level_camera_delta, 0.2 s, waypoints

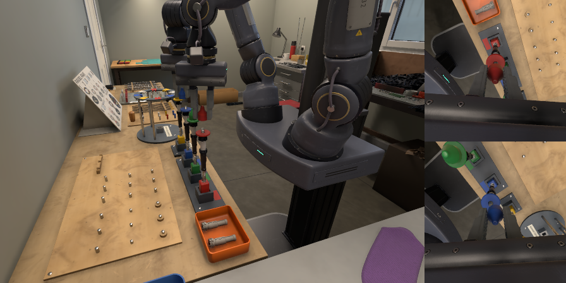R -96 193 729, -1 100 0, -98 -1 18, 24. L -24 192 535, 0 100 0, -99 0 15, 24. Base. Camera 1230, 0 45 89, 100 0 0

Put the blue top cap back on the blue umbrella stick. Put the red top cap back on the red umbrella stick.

R512499498500483499494 L500500500500484500494 B500500500
